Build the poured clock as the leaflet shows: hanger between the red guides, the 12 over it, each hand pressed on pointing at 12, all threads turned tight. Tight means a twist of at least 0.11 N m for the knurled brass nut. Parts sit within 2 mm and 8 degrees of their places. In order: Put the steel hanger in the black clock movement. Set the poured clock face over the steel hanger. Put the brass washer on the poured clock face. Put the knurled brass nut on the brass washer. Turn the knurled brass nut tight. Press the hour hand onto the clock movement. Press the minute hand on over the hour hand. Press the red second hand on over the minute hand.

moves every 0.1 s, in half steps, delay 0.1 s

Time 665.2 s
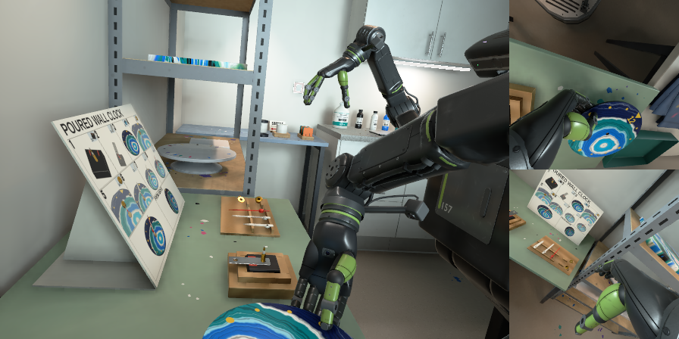C513 R558505510500600499400500492096t515488623i521606624m504606625r487607622l472604602e630508542 L529564345457523412490403480000t520440613i521429626m503430627r488428622l473424610e570493323

L499472498t502489492m502500499
L499480498t502490493m501503498
L501490498m500505498r499500500
L501496498m499508498
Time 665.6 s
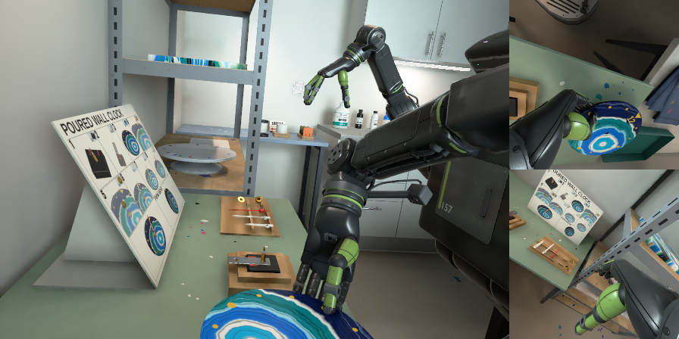C513 R558505510500600499400500492096t515488623i521606624m504606625r487607622l472604602e630508542 L529559344457523412490403480000t520439612i521429626m505429625r488428622l473424610e571492323

hold
hold
L500498500500504500500
L499496502499510498500
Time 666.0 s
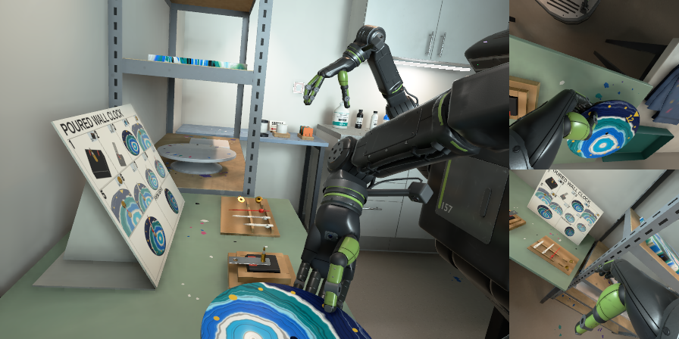C513 R558505510500600499400500492096t515488623i521606624m504606625r487607622l472604602e630508542 L529559344457523413490403480000t520439612i521428626m504430625r487428622l473424610e571492323

L497492505501518496500
L495490506500524494500
L496488507500530492500
L494488508500534492500
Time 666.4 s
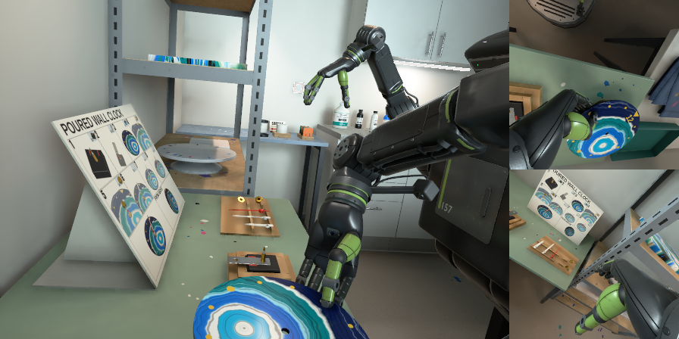C513 R558505510500600499400500492096t515488623i521606624m504606625r487607622l472604602e630508542 L527558346446524420484403482000t520439612i521428626m504430625r487428622l473424610e573491320

L492490507500536494500e519492480
L491494505501538496500e520494477
L491496505499538498500
L491498505500538500500
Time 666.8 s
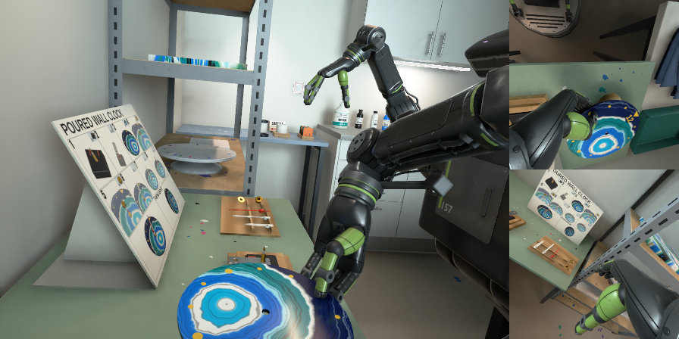C513 R558505510500600499400500492096t515488623i521606624m504606625r487607622l472604602e630508543 L525556349427527437475404488000t520439612i521428626m504430625r487428622l473424610e577490315

L490500503500538500500
L490500503500538500500
L490500503500538500500
L490498503501538502500
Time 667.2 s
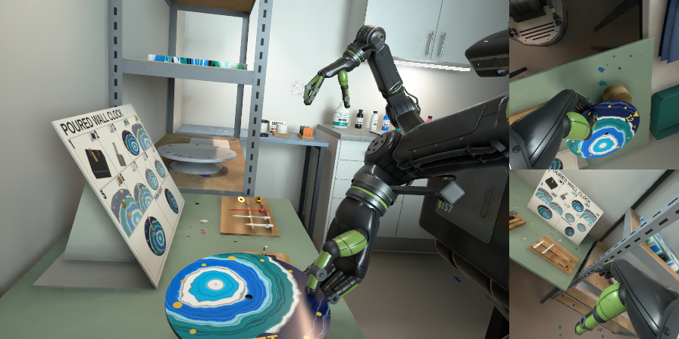C513 R558505510500600499400500492096t515488623i521606624m504606625r487607622l472604602e630508543 L522556351412527460473404495000t520439612i521428626m504430625r487428622l473424610e582493308

L490498501501538502500e533512463
L490500501500538500500
L490500503502538499500
L490500503502538499500
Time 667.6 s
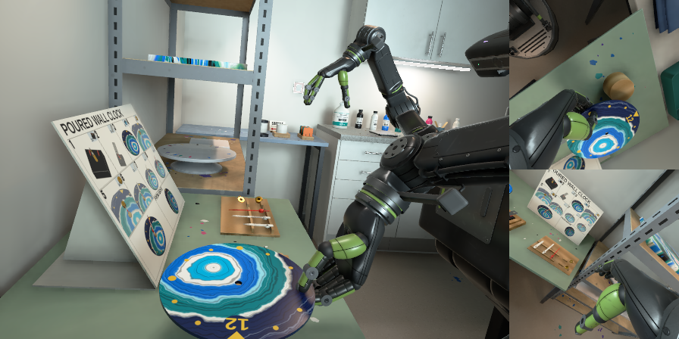C513 R558505510500600499400500492096t515488623i521606624m504606625r487607622l472604602e630508543 L520556353404526486473404503000t520439612i521428626m504430625r487428622l473424610e589496300

L490500503500538500500
L489500503500538500500e527538465
L489500505500538500500e526538467
L491500505500538500500
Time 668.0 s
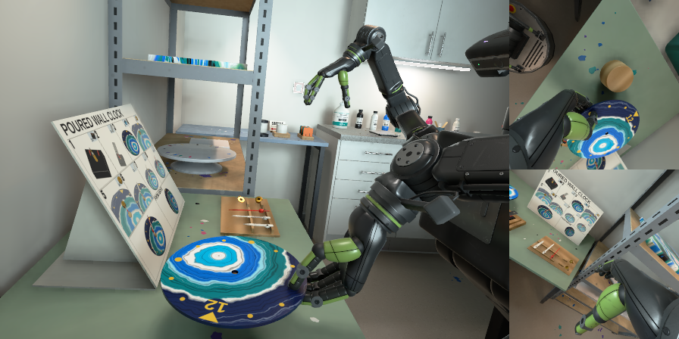C513 R558505510500600499400500492096t515488623i521606624m504606625r487607622l472604602e630508543 L517556355405527514475404511000t520439612i521428626m504430625r487428622l473424610e595503292

L492498507501538502500
L492498507501538502500
L492498509500538500500
L493498511500538500500
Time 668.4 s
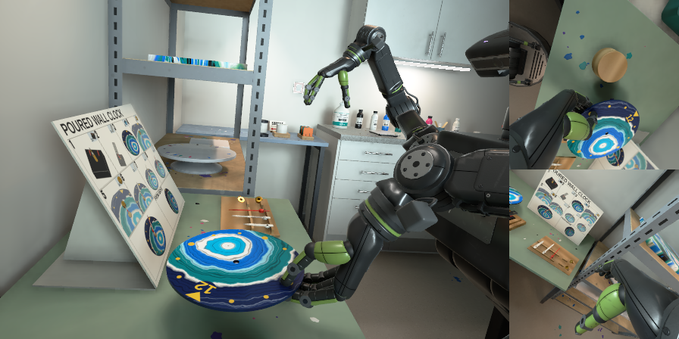C513 R558505510500600499400500492096t515488623i521606624m504606625r487607622l472604602e630508543 L516556357412526539479404518000t520439612i521428626m504430625r487428622l473424610e599507289

L491498513501540502500
L491500513501540502500
L492498515500538500500
L495498518500538500500e492504502
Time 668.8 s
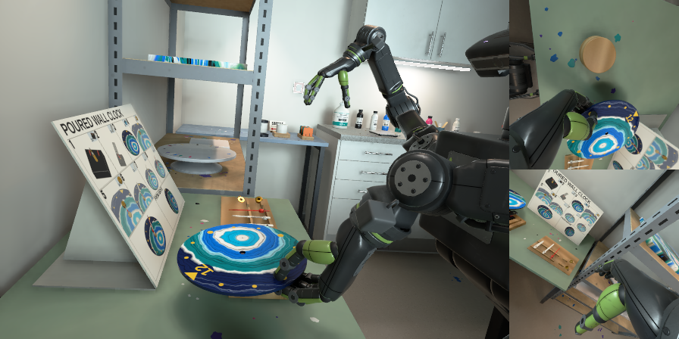C513 R558505510500600499400500492096t515488623i521606624m504606625r487607622l472604602e630508543 L515556361426526563485404523000t520439612i521428626m504430625r487428622l473424610e600510287

L494500521501540502500e485504507
L494502521501540502500
L494504523500538500500
L495504525500538500500
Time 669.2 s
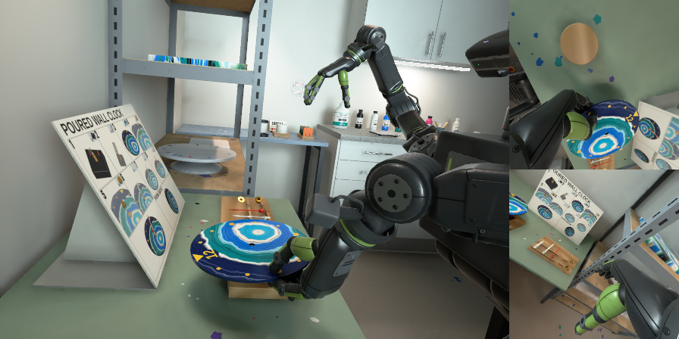C513 R558505510500600499400500492096t515488623i521606624m504606625r487607622l472604602e630508543 L514557366447526581493404526000t520439612i521428626m504430625r487428622l473424610e596512289

L495506525502536501500
L496506520502530501500
L496504516500522500500
L499500511500514500500
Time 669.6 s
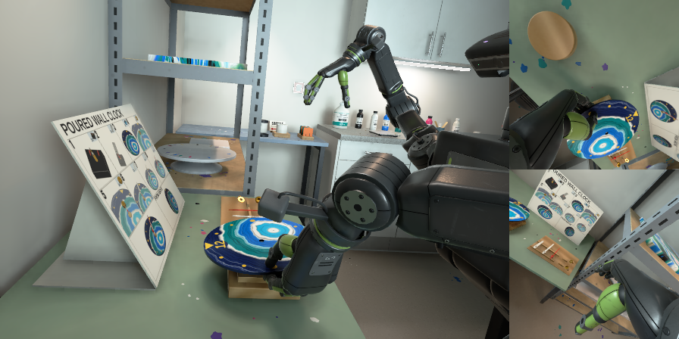C513 R558505510500600499400500492096t515488623i521606624m504606625r487607622l472604602e630508543 L514558372468526591499404527000t520439612i521428626m504430625r487428622l473424610e590515291

hold
L500500500
hold
hold
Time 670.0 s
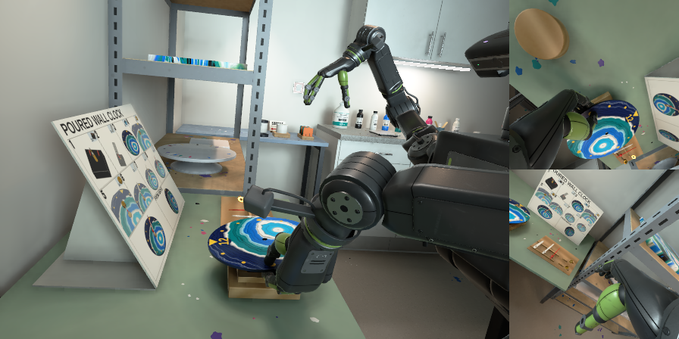C513 R558505510500600499400500492096t515488623i521606624m504606625r487607622l472604602e630508543 L514558373472526592500404527000t520439612i521428626m504430625r487428622l473424610e589515292

hold
L501500498499500504500
L504502499499498509500
L506508498498498513500
L506514498498498513500
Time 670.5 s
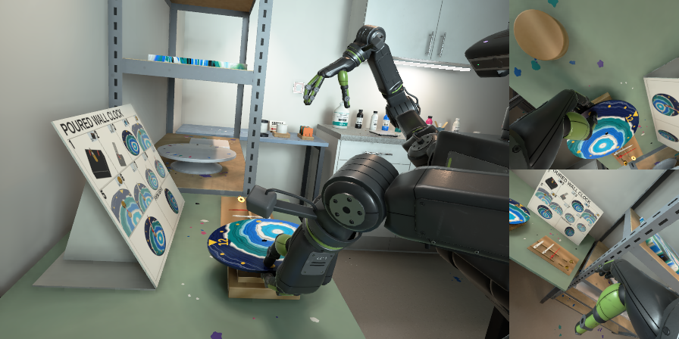C513 R558505510500600499400500492096t515488623i521606624m504606625r487607622l472604602e630508543 L514559373470526592504404528000t520439612i521428626m504430625r487428622l473424610e591515291

L504520499
L502522499501500504500
L500520500
L499518498
